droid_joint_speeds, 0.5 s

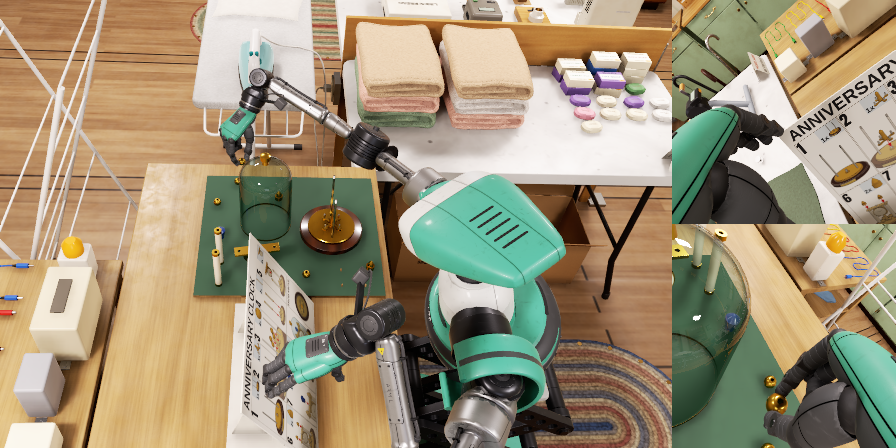R joints 100 56 -52 31 97 -95 -59, 589 -530 140, -10 13 -99, 78 63 1, 5, tips 15 33 125, 15 63 126, 6 44 65, -10 41 58, -21 40 53. L joints 109 61 -40 120 86 -115 51, 436 240 339, 0 0 -100, -100 0 0, 96, tips 15 12 123, 21 -106 124, 4 -106 125, -13 -107 122, -28 -104 102. Torso joints 139. Base. Camera 482 803 1336, -8 -67 -73, -100 4 7

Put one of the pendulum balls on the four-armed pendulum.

[0.21, 0.27, -0.01, 0.52, 0.23, -0.57, 0.01, 1.00, 0.000, 0.000, 0.000, 0.000, 0.000, 0.000, 0.000, 0.001, -0.002, 0.000, 0.000, 0.000, -0.001, 0.002, -0.002, 0.00, 0.00, 0.00, 0.00, 0.00, 0.00, 0.00, 0.00, 0.000, 0.000, 0.000, 0.000, 0.000, 0.000, 0.000, 0.000, 0.000, 0.000, 0.000, 0.000, 0.000, 0.000, 0.000, 0.000, 0.000, 0.000, 0.000]
